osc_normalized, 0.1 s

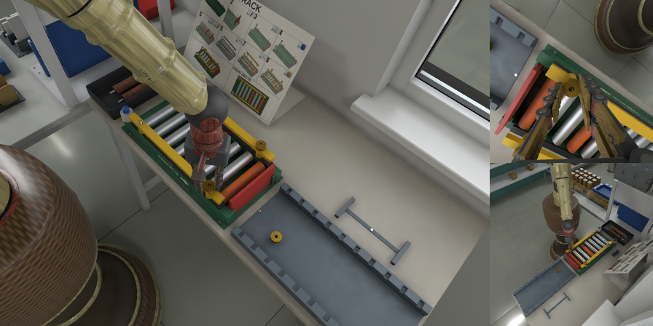R 398 -327 917, 0 1 -100, -46 89 1, 26. Camera 58 -618 1694, 48 27 -84, 57 -82 6

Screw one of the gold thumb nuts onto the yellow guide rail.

[0.000, 0.000, 0.000, -0.002, 0.001, -0.350, 0.74]
